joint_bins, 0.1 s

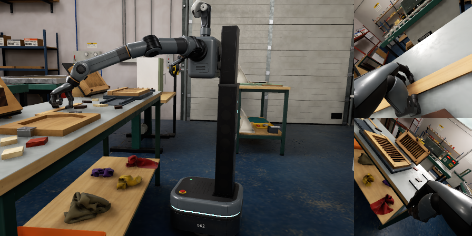R joints -21 57 45 122 89 -88 -23, 397 -484 995, 1 1 -100, 87 49 1, 0, tips 17 41 123, 24 52 125, 6 50 124, -13 41 61. L joints 60 77 -88 45 117 -31 -3, 596 707 848, 0 0 -100, -92 -39 0, 15, tips 17 -24 107, 26 -67 108, 6 -44 72, -13 -40 64. Torso joints 617. Base. Camera -316 1897 1051, 27 -95 -17, -96 -28 2

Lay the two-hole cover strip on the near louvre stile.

128 128 128 128 128 128 128 0 128 128 128 128 128 128 128 128 128 128 128 128 130 131 127 133 126 128 131 0 128 127 128 128 129 128 128 128 127 128 128 127 128 128 128 128
